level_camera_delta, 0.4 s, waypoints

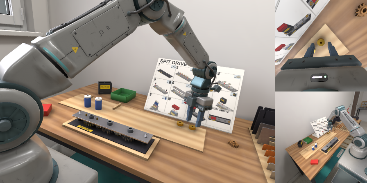R 268 322 619, 1 100 0, 41 -1 -91, 46. Base. Camera 1220, 3 32 95, 100 -9 0

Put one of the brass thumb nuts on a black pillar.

R501523501 B500500500
